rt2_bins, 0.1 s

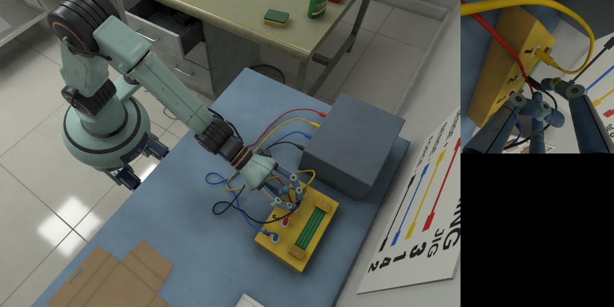R 676 46 77, 93 -2 -37, 37 4 93, 23, tips 0 28 103, 14 7 147, -13 7 147. Base. Camera 723 -209 744, -33 37 -87, 81 58 -6

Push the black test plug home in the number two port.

0 128 128 130 127 129 121 213 128 128 128 128 128 128 128 128 128 128 128 128
